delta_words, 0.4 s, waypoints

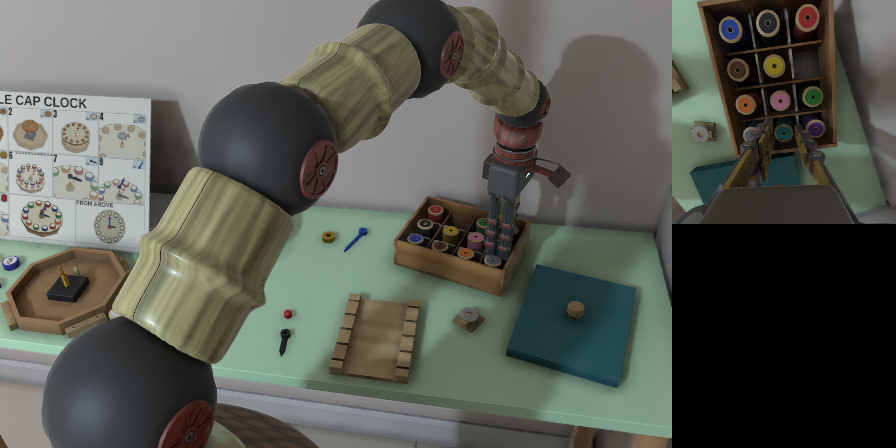R 260 783 954, -1 100 -1, 56 1 83, 34. Base. Camera 843, -3 61 79, 100 5 0

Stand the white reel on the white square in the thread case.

R up 21
